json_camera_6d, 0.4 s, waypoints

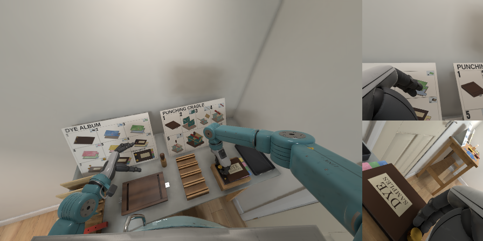R 209 248 652, 0 70 72, 45 64 -62, 27, tips 15 26 124, 24 67 126, 7 69 126. L -201 158 524, 58 7 81, 42 82 -38, 96, tips 15 12 123, 21 -106 124, 4 -106 125. Base. Camera 716, 0 -70 -72
{"right": {"position": [0.209, 0.248, 0.652], "rotation": [0.891, -0.323, 0.318, 0.454, 0.640, -0.620], "gripper": 0.027, "thumb": [0.015, 0.026, 0.124], "index": [0.024, 0.067, 0.126], "middle": [0.007, 0.069, 0.126]}, "left": {"position": [-0.201, 0.158, 0.524], "rotation": [0.695, -0.561, -0.450, 0.421, 0.824, -0.379], "gripper": 0.096, "thumb": [0.015, 0.012, 0.123], "index": [0.021, -0.106, 0.124], "middle": [0.004, -0.106, 0.125]}, "base": [0.000, 0.000, 0.000]}

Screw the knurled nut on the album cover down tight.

{"right": {"position": [0.210, 0.249, 0.653], "rotation": [0.901, -0.312, 0.301, 0.433, 0.646, -0.629], "gripper": 0.015, "thumb": [0.015, 0.031, 0.124], "index": [0.024, 0.060, 0.126], "middle": [0.007, 0.061, 0.126]}, "left": {"position": [-0.202, 0.158, 0.524], "rotation": [0.695, -0.561, -0.450, 0.421, 0.824, -0.379], "gripper": 0.096, "thumb": [0.015, 0.012, 0.123], "index": [0.021, -0.106, 0.124], "middle": [0.004, -0.106, 0.125]}, "base": [0.000, 0.000, 0.000]}
